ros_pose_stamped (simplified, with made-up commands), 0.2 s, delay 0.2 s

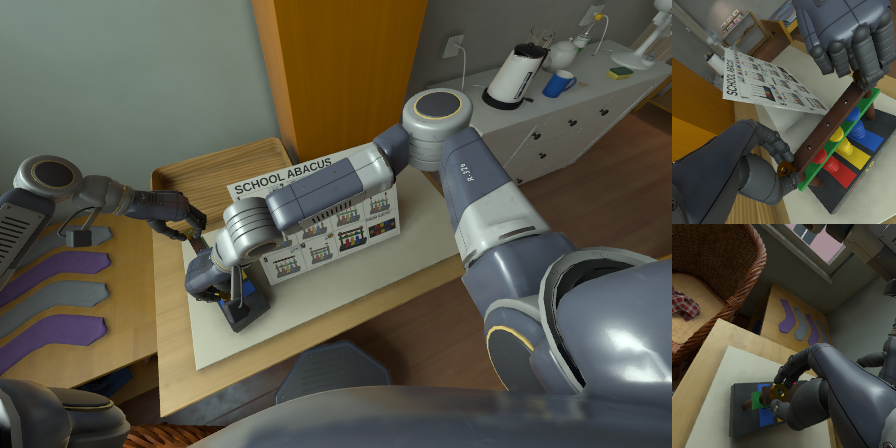R 294 180 189, 0 1 -100, 8 100 1, 19, tips 15 29 124, 24 62 126, 6 64 125, -10 43 56, -22 42 51. L 455 269 188, -1 0 -100, -16 99 0, 15, tips 19 -32 124, 23 -60 124, 7 -64 125, -10 -43 56, -22 -42 51. Base. Head -11 57. Camera 99 -11 689, 53 -11 -84, -20 -98 0
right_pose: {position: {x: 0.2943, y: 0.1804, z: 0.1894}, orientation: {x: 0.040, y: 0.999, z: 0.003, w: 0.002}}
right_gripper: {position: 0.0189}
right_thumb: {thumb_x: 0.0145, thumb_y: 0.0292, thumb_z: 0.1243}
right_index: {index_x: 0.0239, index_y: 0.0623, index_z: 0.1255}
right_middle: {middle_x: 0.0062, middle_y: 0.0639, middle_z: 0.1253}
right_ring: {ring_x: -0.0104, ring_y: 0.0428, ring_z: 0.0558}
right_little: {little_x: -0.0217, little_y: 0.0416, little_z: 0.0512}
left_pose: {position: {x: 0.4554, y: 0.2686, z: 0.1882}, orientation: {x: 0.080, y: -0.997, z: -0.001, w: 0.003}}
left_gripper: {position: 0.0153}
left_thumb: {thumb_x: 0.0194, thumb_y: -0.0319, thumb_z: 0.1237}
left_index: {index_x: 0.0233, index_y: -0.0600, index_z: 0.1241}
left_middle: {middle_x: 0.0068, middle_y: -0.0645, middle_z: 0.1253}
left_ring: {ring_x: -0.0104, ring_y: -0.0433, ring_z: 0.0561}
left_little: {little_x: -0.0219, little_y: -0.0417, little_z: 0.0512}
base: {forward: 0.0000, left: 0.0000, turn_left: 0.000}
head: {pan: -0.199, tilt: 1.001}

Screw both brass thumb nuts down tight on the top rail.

right_pose: {position: {x: 0.2952, y: 0.1802, z: 0.1889}, orientation: {x: 0.041, y: 0.999, z: 0.003, w: 0.001}}
right_gripper: {position: 0.0038}
right_thumb: {thumb_x: 0.0185, thumb_y: 0.0502, thumb_z: 0.1173}
right_index: {index_x: 0.0220, index_y: 0.0512, index_z: 0.1215}
right_middle: {middle_x: 0.0062, middle_y: 0.0539, middle_z: 0.1213}
right_ring: {ring_x: -0.0106, ring_y: 0.0431, ring_z: 0.0556}
right_little: {little_x: -0.0210, little_y: 0.0415, little_z: 0.0509}
left_pose: {position: {x: 0.4598, y: 0.2691, z: 0.1883}, orientation: {x: 0.020, y: -1.000, z: -0.001, w: -0.003}}
left_gripper: {position: 0.0004}
left_thumb: {thumb_x: 0.0074, thumb_y: -0.0559, thumb_z: 0.1137}
left_index: {index_x: 0.0227, index_y: -0.0538, index_z: 0.1221}
left_middle: {middle_x: 0.0059, middle_y: -0.0505, middle_z: 0.1194}
left_ring: {ring_x: -0.0106, ring_y: -0.0436, ring_z: 0.0559}
left_little: {little_x: -0.0215, little_y: -0.0417, little_z: 0.0512}
head: {pan: -0.202, tilt: 1.001}
